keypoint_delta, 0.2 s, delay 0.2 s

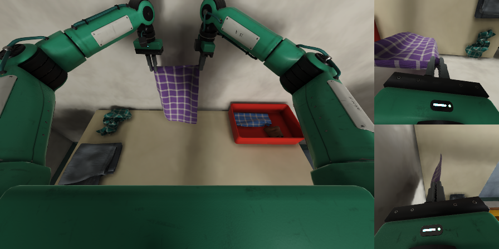R 65 340 580, -12 99 -2, 15 0 -99, 2. L -163 346 577, 0 100 -6, -99 0 11, 10. Base. Head 0 54. Camera 817, 0 82 58, 100 0 0

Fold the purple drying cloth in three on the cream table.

R501511530502501497502501506 L497514527505500506493500498 B500500500 E499500
